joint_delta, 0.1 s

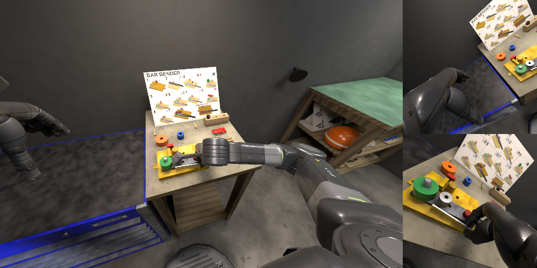R joints 60 40 -67 130 -147 102 -100, 411 -128 46, 0 0 -100, 99 -11 0, 7, tips 15 36 124, 24 58 126, 7 58 126, -10 40 66, -22 39 60. L joints 98 56 -49 130 85 -111 67, 362 219 302, 0 -1 -100, -100 0 0, 96, tips 15 13 123, 21 -106 124, 4 -106 125, -12 -107 121, -28 -103 103. Torso joints 283. Base. Head -17 40. Camera 97 -24 519, 70 -23 -68, -29 -96 1

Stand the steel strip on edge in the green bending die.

R519508476500508488515493t500505500i500494500m500494500r500500500l500500500 L501500500499501499500500t500500500i500500500m500500500r500501500l500499499
